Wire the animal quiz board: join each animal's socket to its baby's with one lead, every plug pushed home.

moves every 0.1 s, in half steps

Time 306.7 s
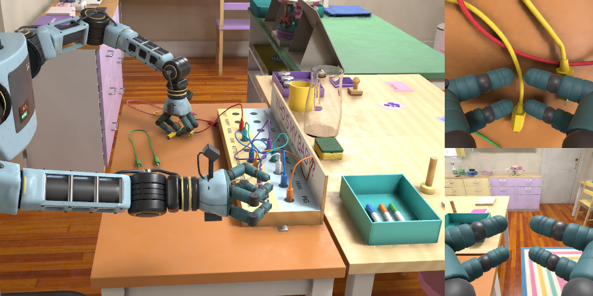C525 R526617460599500510510500401019t519482609i519518609m481518609r481482609e399599435 L467675649500600500590500457007t519512608i519489608m481487608r481513608e400596677

Lt500496501i500504501
Lt500496501i500504501
Lt500496501i500504501
Lt500496501i500504501
Lt499500500i500501499m500501500r500499500
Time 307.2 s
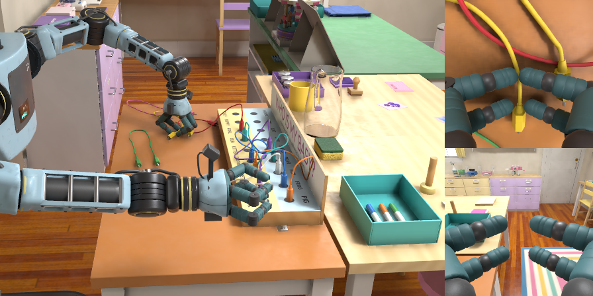C525 R526617460599500510510500401019t519482609i519518609m481518609r481482609e399599435 L467675649501600501590500457000t519507609i519492609m481487608r481514608e400596677

Lt499498498i500505496m500506497r500495497
Lt500495496i500509494m500509495r500491495
L497508503i500509494m500509495r500491495
L497504503r500494497
L497498503m500505497
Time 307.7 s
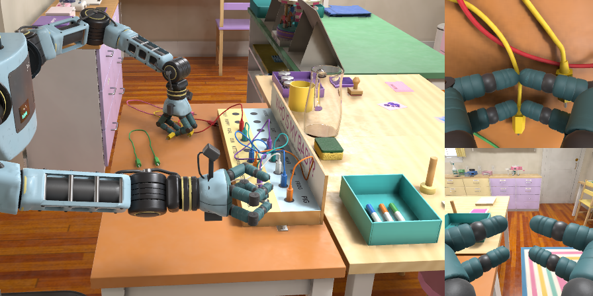C525 R526617460599500510510500401019t519482609i519518609m481518609r481482609e399599435 L467675649500600501590500457000t519507607i519493607m481492606r481509606e400596677

L497488503
L498472501
L498452501i500508496m500504498r500496498
L498448499t500497499i500505498m500501500r500498500
L498464501i500504498r500499500
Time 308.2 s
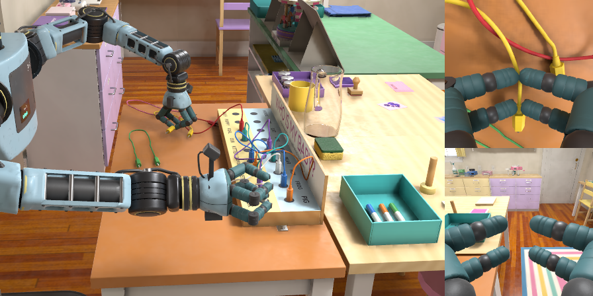C525 R526616460599500510510500401019t519482609i519518609m481518609r481482609e399599434 L467668649500600500590500457000t519508608i519492609m481491607r481510607e398594677

hold
Li500505497
L498498501
hold
hold
hold
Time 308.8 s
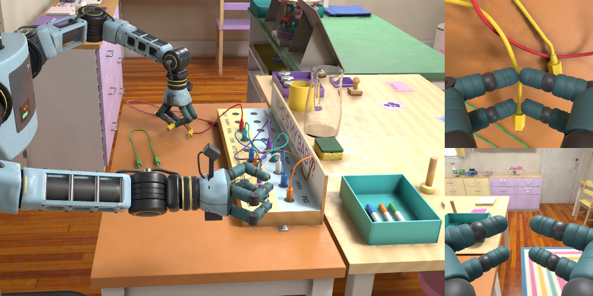C525 R526617460599500510510500401019t519482609i519518609m481518609r481482609e399599434 L467667649500600500590500457000t519507609i519492609m481491607r481510607e398594678

L498480494e503488497
L500460484e505480495
L504442468500494500500
L508438450500488500500
L513442432500484500500
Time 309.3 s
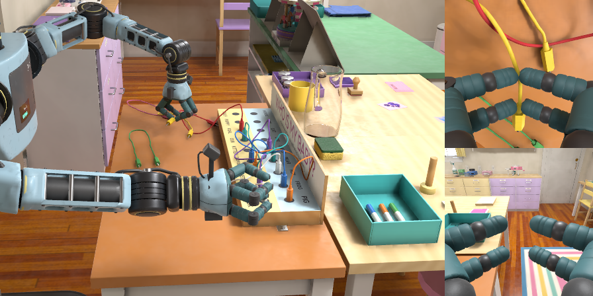C525 R526617460599500510510500401019t519482609i519518609m481518609r481482609e399599434 L467660645500600500592500460000t519507609i519492609m481491607r481510607e399590676

L519452416500482500500
L522464403500484500500
L526474394500482500500
L526486388498482499500
L527492385498484499500e567484434
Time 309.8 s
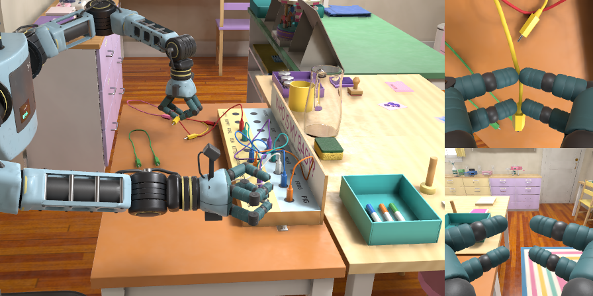C525 R526617460599500510510500401019t519482609i519518609m481518609r481482609e399599434 L472652626500600501596501472000t519507609i519492609m481491607r481510607e409586668

L529498383498488499500m500502499r500498499
L531498384t500496497i500506496m500503498r500497498
L532498388t500495497i500507495m500504497r500496497
L530496401i500508494m500505496r500495496
L519496433t500494496i500509494m500506496r500494496
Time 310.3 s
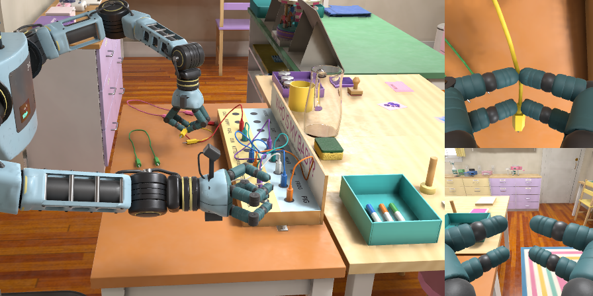C525 R526617460599500510510500401019t519482609i519518609m481518609r481482609e399599434 L478652604499600500597501477000t519507609i519492609m481491607r481510607e422584653

Li500510493m500507496r500493496
L501498489i500509494m500505497r500494497
L498498501t500496498i500506496m500503499r500497499
Lt500497498i500505497m500501499r500499499
hold
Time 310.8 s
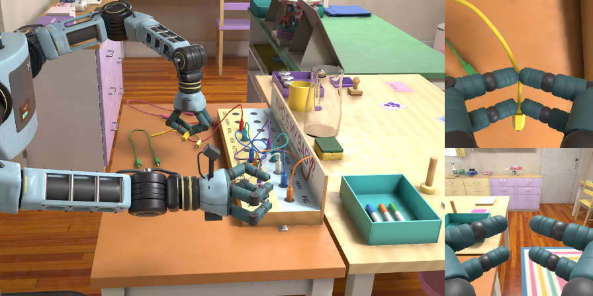C525 R526617460599500510510500401019t519482609i519518609m481518609r481482609e399599434 L480652598500600500597500477000t519507609i519492609m481491607r481509608e424585649

hold
hold
L499500504
hold
hold
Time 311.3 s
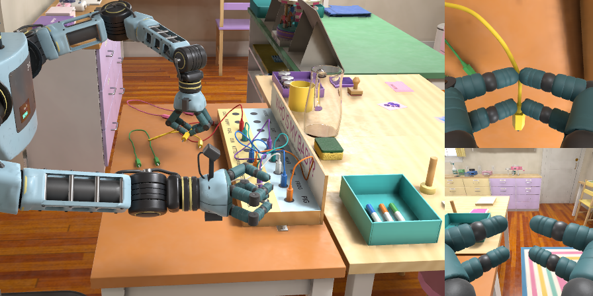C525 R526617460599500510510500401019t519482609i519518609m481518609r481482609e399599434 L480652598500600500597500477000t519507609i519492609m481491607r481510607e424585650

hold
L497450505497512495500t500496498m500503499r500497499
L496406509492524486500i500506496m500503498r500497498
L498384517488540476500
L497394528485552469500t500496497i500507496r500496498
L503418541486558462500t500495497i500508495m500505497r500495497
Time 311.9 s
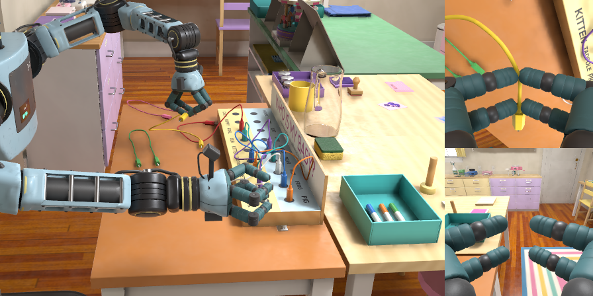C525 R526617460599500510510500401019t519482609i519518609m481518609r481482609e399599434 L480637600510599493591488460000t519507609i519492609m481491607r481510608e418580656

L506434552487560458500t500494496i500509494m500506496r500494496e431502576
L509452564490558453500t500493495i500510492m500507495r500493495e425514578
L511466572493556450500i500512491m500508494r500492494
L514480577496554447500t500492494m500509494r500491494
L517490580500552444500
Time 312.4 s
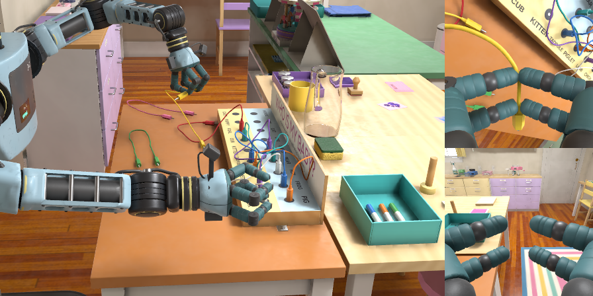C525 R526617460599500510510500401019t519482609i519518609m481518609r481482609e399599434 L483626612536591477559459430000t519507609i519492609m481492607r481509607e403583672

L523498579501548442500
L525502578502546439500i500512491
L531502577506542436500
L535502578507538434500
L540504574509532431500
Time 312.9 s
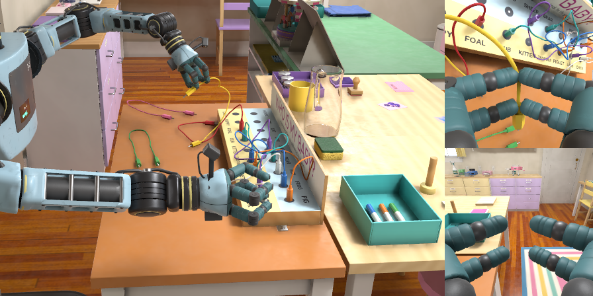C525 R526617460599500510510500401019t519482609i519518609m481518609r481482609e399599434 L489626626559573464517446418000t519507609i519493609m481492607r481509608e388593682

L546504573511526431500
L553504569512518429500
L557502568514510430500
L561504565515500432500r500491493
L563504560518492435500
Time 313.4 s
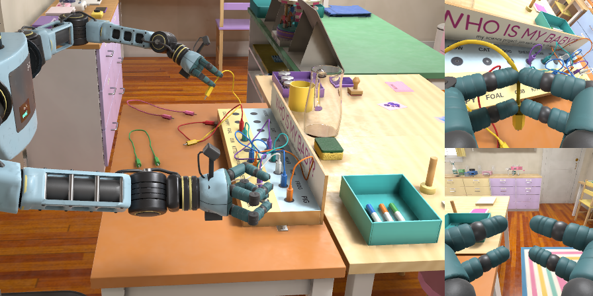C525 R526617460599500510510500401019t519482609i519518609m481518609r481482609e399599434 L502626641582538458476456414000t519507609i519492609m481492607r481509607e382600684

L566504555521480439500
L564504547524472442500
L555504537526464450500
L543508528528458457500
L530518521533448468500
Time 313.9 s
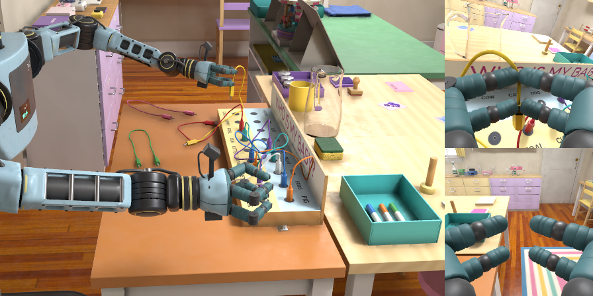C525 R526617460599500510510500401019t519482609i519518609m481518609r481482609e399599434 L514626651597507478480480404000t519507609i519492609m481492607r481509607e389601682

L518536512536442480500
L507570504530450490500
L500598500522464498500
L497584497513480501500
L497550497
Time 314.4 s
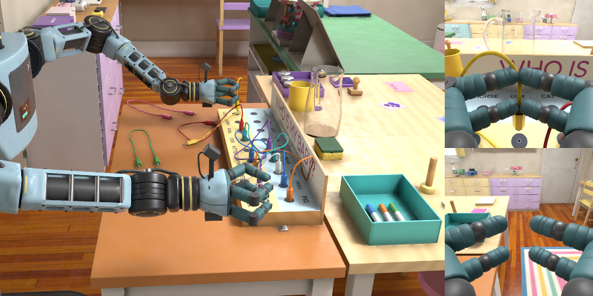C525 R526617460599500510510500401019t519482609i519518609m481518609r481482609e399599434 L517637653600500508508498400000t519507609i519492609m481492607r481509607e401602676

Lt500494496i500509493m500505496r500494496
Lt500496497i500507496m500502498r500497498
hold
hold
hold
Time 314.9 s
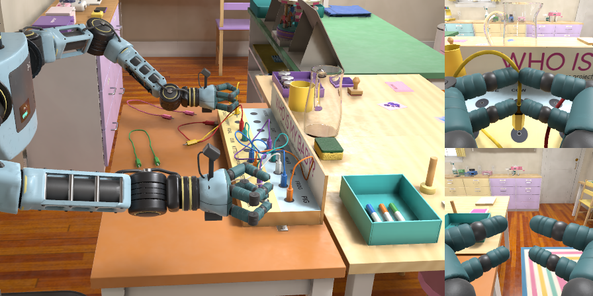C525 R526617460599500510510500401019t519482609i519518609m481518609r481482609e399599434 L517642653599500511511500401000t519507609i519492609m481491608r481509608e402603676

hold
L499498498
hold
L499498498
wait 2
L498504499
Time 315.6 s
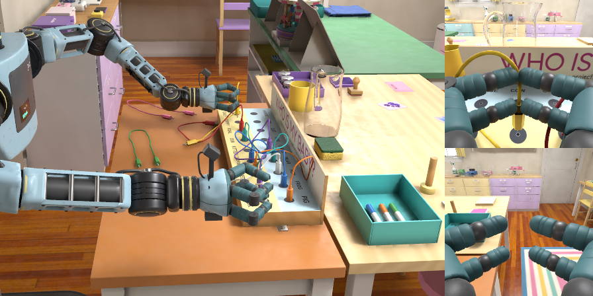C525 R526617460599500510510500401019t519482609i519518609m481518609r481482609e399599434 L517641653599500511511500401000t519507609i519492609m481491608r481509608e402603675

L498510499
L500514500
L500514500
L502512501
L502510501
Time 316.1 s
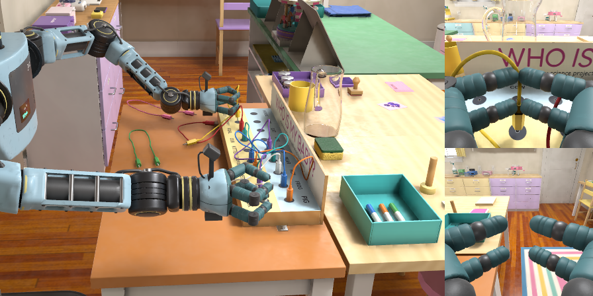C525 R526617460599500510510500401019t519482609i519518609m481518609r481482609e399599434 L517644653599500511511500401000t519507609i519492609m481491608r481509608e403604675

L504508501
L504510501
L502510501
L501510502
L501512502
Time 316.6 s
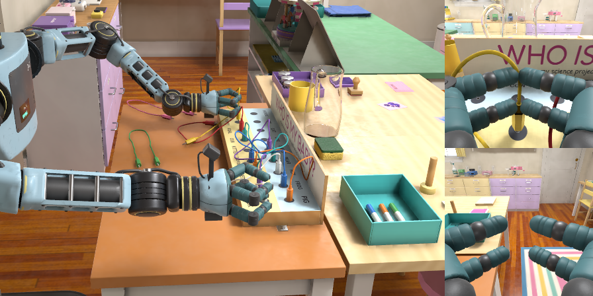C525 R526617460599500510510500401019t519482609i519518609m481518609r481482609e399599434 L518646653599500511511500401000t519507609i519492609m481491607r481509608e404605674

L500514500i500507495
L498518501t500495497i500508495m500505497r500495497
L498522501t500494496i500510493m500506496r500494496
L499522502t500493495i500511492m500507495r500493495
L499526502i500512491m500508494r500492494
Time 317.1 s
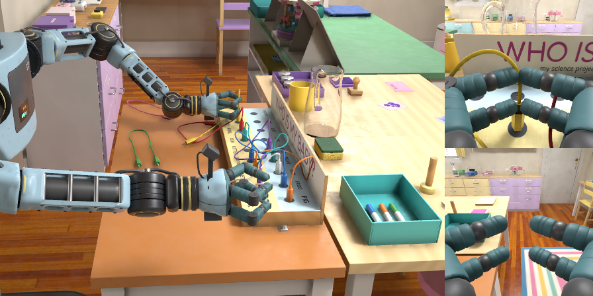C525 R526616460599500510510500401019t519482609i519518609m481518609r481482609e399599435 L518648653599500511511500401000t519507609i519493609m481491607r481509608e405606673

L499528502t500492494i500513490m500509493r500491493
L499530502
hold
Lt500493496i500510493m500507496r500494496
Lt500495497i500507495m500504498r500497498
Lt500497498i500505497m500502500r500499500
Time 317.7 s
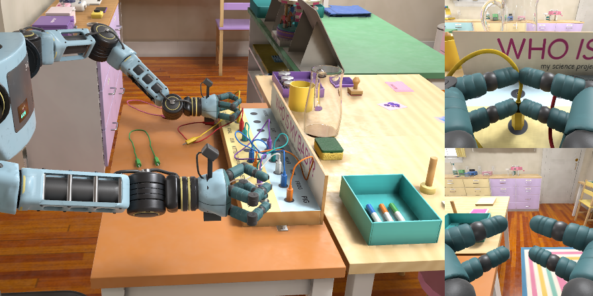C525 R526616460599500510510500401019t519482609i519518609m481518609r481482609e399599435 L518649653599500511511500401000t519507609i519493610m481491608r481509608e406607673

Lm500502499
Lr500499499
L498514501t500496497i500506496m500503498r500498498
L498502501
L498498501t500497498i500505497m500503498
L498498501t500502499i500499498m500499499r500503500
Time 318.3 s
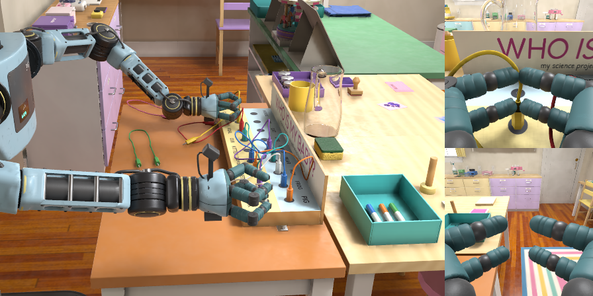C525 R526617460599500510510500401019t519482609i519518609m481518609r481482609e399599435 L518649653599501511511500401000t519507609i519493610m481490608r481509607e405607673

L498498501t500508499i500492499m500494500r500507501
Lt500510500i500490500m500492501r500508502
Lt500510501i500490500m500492502r500508502
Lt500505500i500495500m500495501r500504501
Lt500501500
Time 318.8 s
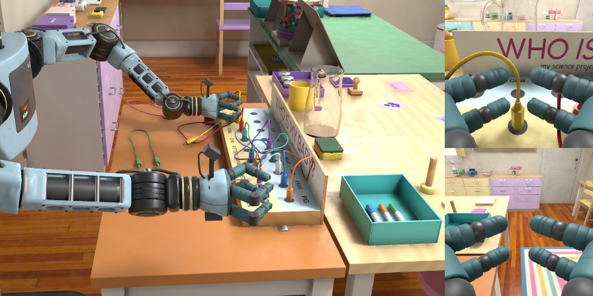C525 R526617460599500510510500401019t519482609i519518609m481518609r481482609e399599434 L518649653599500510510500401018t519517609i519483609m481483609r481517609e405607673

Lm500499500
Lm500501500
Lm500501500
hold
hold
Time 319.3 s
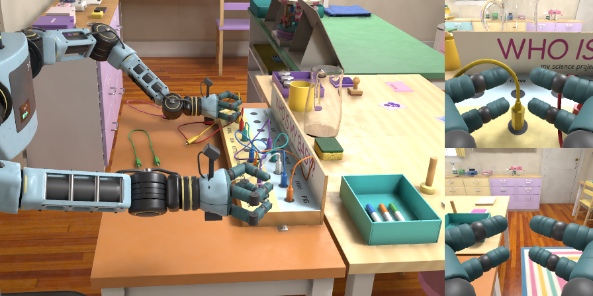C525 R526617460599500510510500401019t519482609i519518609m481518609r481482609e399599434 L518649653599500511511500401019t519517609i519482609m481482609r481517609e405607673

L487496499t500502500i500499500m500498500r500502500
L479494497t500503500i500498500r500503500
L467490499
L462484496t500501500i500499500r500501500
L460470496t500499500
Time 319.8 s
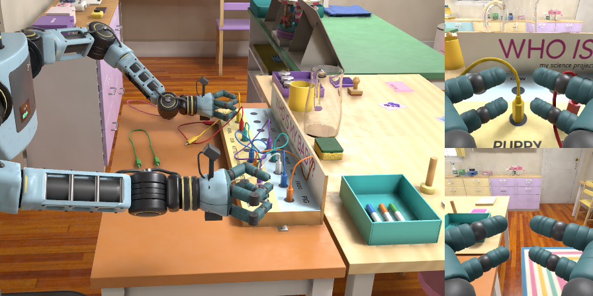C525 R526617460599500510510500401019t519482609i519518609m481518609r481482609e399599434 L514648652599500511511500401023t519520609i519481609m481481609r481520609e402606675

L462452496498502501500t500499500m500501500
L473430499492514502500t500498499i500504498m500504498r500496498
L485418500483528505500t500499500i500501500m500501500r500499500
L493424498474544513500t500497498i500505497m500505497r500495497
L496440493471552522500t500500501i500500501m500500501r500500501
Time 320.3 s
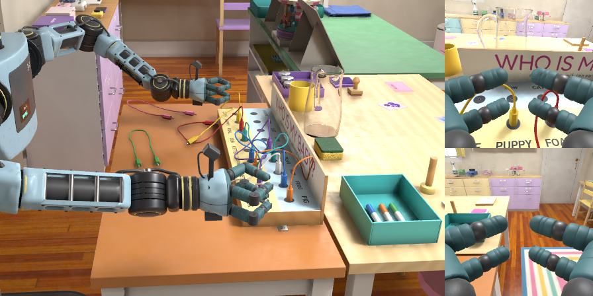C525 R526617460599500510510500401019t519482609i519518609m481518609r481482609e399599434 L510637652600502502502495400020t519518609i519482608m481483608r481518608e391601681

L494464487469552533500t500500501
L493480483473548545500
L490490478475538554500
L486492471479532561500e513462494
L481492468483520567500e524448489
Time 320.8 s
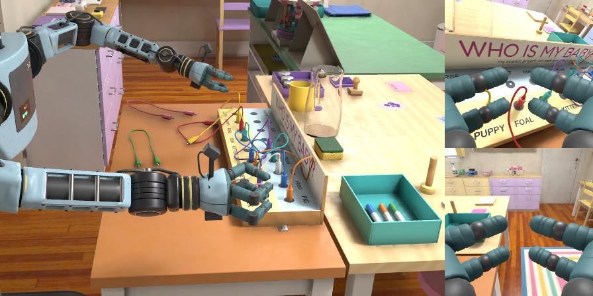C525 R526617460599500510510500401019t519482609i519518609m481518609r481482609e399599434 L508631647589528465474469409019t519518609i519483609m481483609r481518609e386598683

L475494469486512572500e529442484
L469494475490500573500e530440482
L461494477493492574500e530444480
L455494479497482573500e529450478
L449494480501476572500e529452476
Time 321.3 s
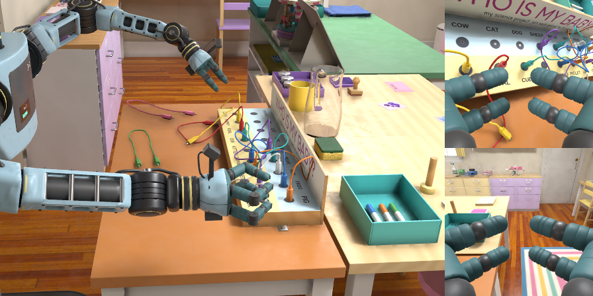C525 R526617460599500510510500401019t519482609i519518609m481518609r481482609e399599434 L503631641568561459489453412019t519518609i519483609m481483609r481518609e391587680

L446494483503470567500e529464478
L442494482505466565500
L440496485509460564500
L440498485510458561500
L446502485513454558500e540466464
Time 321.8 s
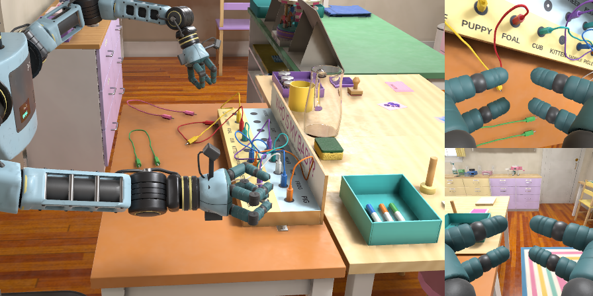C525 R526617460599500510510500401019t519482609i519518609m481518609r481482609e399599434 L490630638537589475535462415019t519518609i519483609m481483609r481518609e396579675

L453508488514452554500e547472460
L464522489518450551500e554478455
L473536491519450549500
L482568494519454540500e562506454
L491590496518462530500e559528464
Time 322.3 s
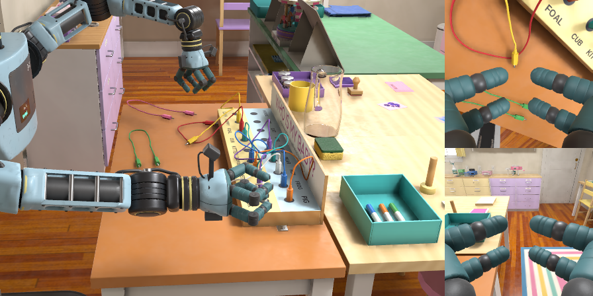C525 R526617460599500510510500401019t519482609i519518609m481518609r481482609e399599434 L482636636508600494571490431019t519518609i519483609m481483609r481518609e406575666

L494578500513476519500e542532479
L496546499
hold
hold
hold
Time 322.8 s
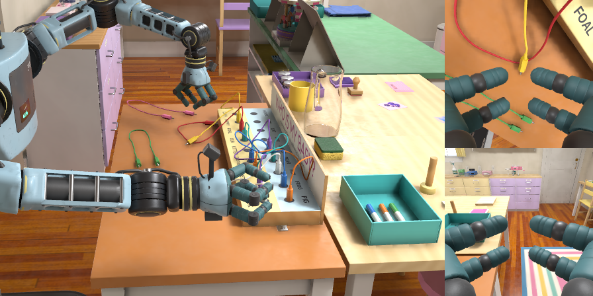C525 R526617460599500510510500401019t519482609i519518609m481518609r481482609e399599434 L482646636500600501579500438019t519518609i519483609m481483609r481518609e411578664

hold
L505526505505496495500
L510554508512492491500
L515576509519488487500e517532495
L515582510521488484500
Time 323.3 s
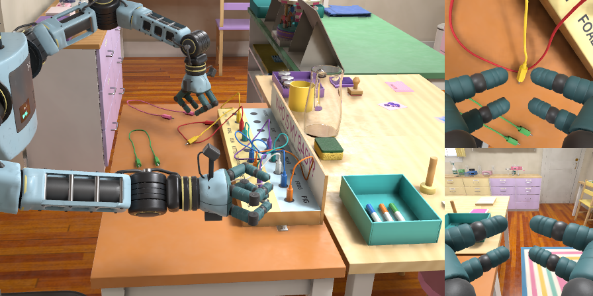C525 R526617460599500510510500401019t519482609i519518609m481518609r481482609e399599434 L483651637502600504580501440019t519518609i519483609m481483609r481518609e412580663

L515584510521488484500
L515580510521488484500e522540490
L510556506e517534493
L505530503
hold
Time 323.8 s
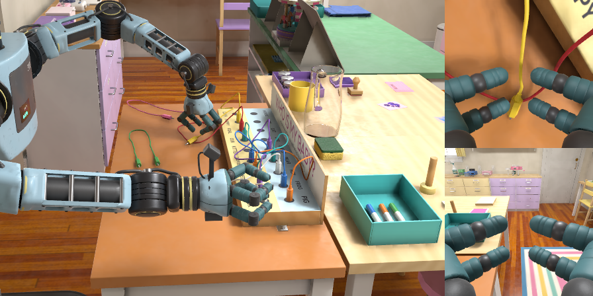C525 R526617460599500510510500401019t519482609i519518609m481518609r481482609e399599434 L486667639511598518585500447019t519518609i519483609m481483609r481518609e416587662

hold
hold
L498506501501502498500t500499500i500501500m500501500r500499500
L500514500501504498500t500497498i500504498m500504498r500496498
L500520500t500499500i500501500m500501500r500499500
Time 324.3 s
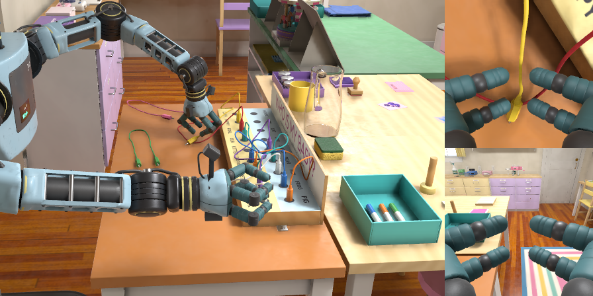C525 R526617460599500510510500401019t519482609i519518609m481518609r481482609e399599434 L486668639512597519584500446016t519516609i519484608m481485609r481516609e416588662

L500522500502504499500t500497499i500504498m500504498r500496498
L498520501t500499501i500500501m500500501r500500501
L498518501
Lr500501501
hold
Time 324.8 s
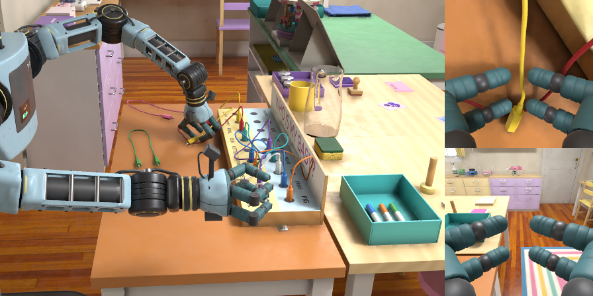C525 R526617460599500510510500401019t519482609i519518609m481518609r481482609e399599434 L487672639512597519584500445014t519515609i519485609m481485609r481515609e417590662

Lm500499500
Lt500495500i500505500m500505500r500495500
hold
Lt500495500i500505500m500505500r500495500
Lt500495500i500505500m500505500r500495500
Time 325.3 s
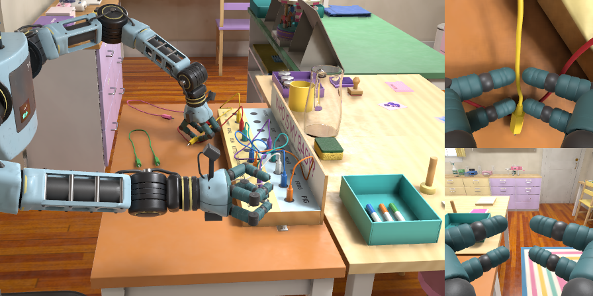C525 R526617460599500510510500401019t519482609i519518609m481518609r481482609e399599434 L487672639512597519584500445004t519510609i519490609m481489609r481511609e417590662

Lt500495500i500505500m500501500r500499500
Lt500495500i500505500r500501500
Lt500494499i500505499m500499499
Lt500497498i500503498m500504498r500496498
Lt500496496i500507495m500507496r500493496
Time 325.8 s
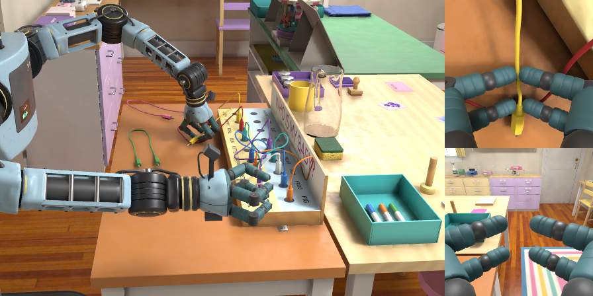C525 R526617460599500510510500401019t519482609i519518609m481518609r481482609e399599434 L487672639512597519584500445000t519507611i519491611m481491609r481510609e417590662

hold
Lr500494497
L498498501
L498496501
L498494501
hold
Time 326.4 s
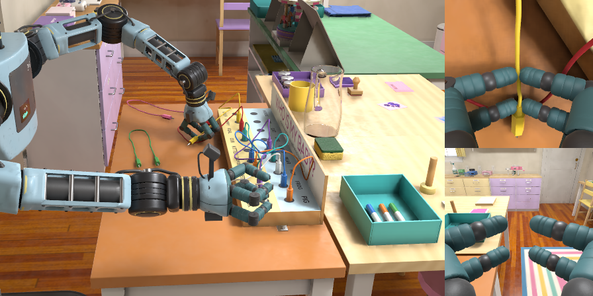C525 R526617460599500510510500401019t519482609i519518609m481518609r481482609e399599434 L487672639512597519584500445000t519507610i519491610m481492609r481509609e417590662

L499494502
L499494502
L499486502
L496478501
L496460501
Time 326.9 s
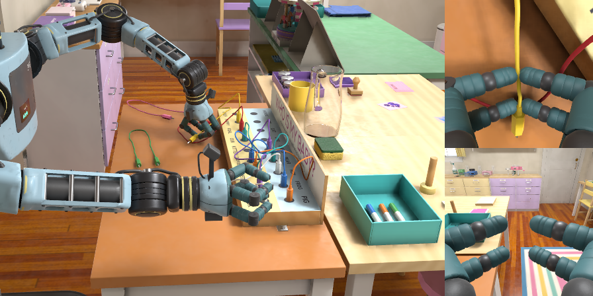C525 R526617460599500510510500401019t519482609i519518609m481518609r481482609e399599434 L487670639512597519584500445000t519507610i519491610m481492609r481509609e416589662

L498450501
L498458501
hold
hold
L498498501
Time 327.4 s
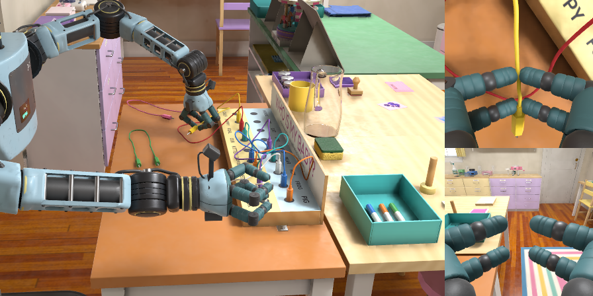C525 R526617460599500510510500401019t519482609i519518609m481518609r481482609e399599434 L487663639513597519584500445000t519507610i519491610m481492609r481509609e415586663

hold
hold
hold
hold
L499452502488506495500
